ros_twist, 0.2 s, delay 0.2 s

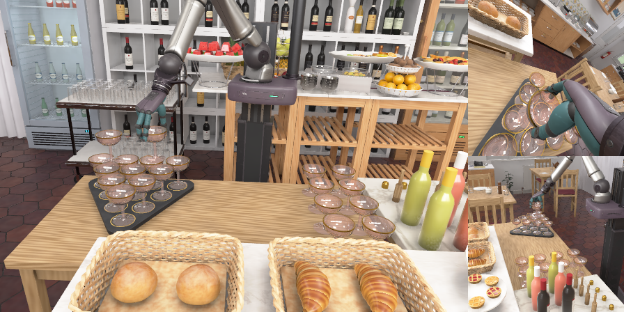R 503 -282 253, 1 0 -100, 94 -35 0, 80, tips 15 0 125, 24 100 126, 6 91 126, -10 42 56, -22 42 51. Base. Camera 1530 151 639, -91 -14 -39, -17 98 4

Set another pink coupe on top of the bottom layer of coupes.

twist: {linear: {x: -0.041, y: -0.103, z: -0.036}, angular: {x: -0.02, y: 0.01, z: -0.14}}
gripper: {position: 0.066}
thumb: {thumb_x: 0.000, thumb_y: 0.000, thumb_z: 0.000}
index: {index_x: 0.000, index_y: 0.000, index_z: 0.000}
middle: {middle_x: 0.000, middle_y: 0.000, middle_z: 0.000}
ring: {ring_x: 0.000, ring_y: 0.000, ring_z: 0.000}
little: {little_x: 0.000, little_y: 0.000, little_z: 0.000}
cmd_vel: {linear: {x: 0.000, y: 0.000}, angular: {z: 0.00}}
